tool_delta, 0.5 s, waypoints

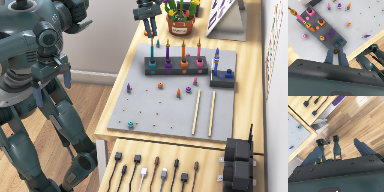R -288 878 1211, 0 100 0, -60 0 -80, 110. L 27 997 1799, 22 91 -36, -85 -1 -53, 16. Base. Camera 1967, 0 59 81, 100 1 0

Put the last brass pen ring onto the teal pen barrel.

L493501518500500500484 B500500500
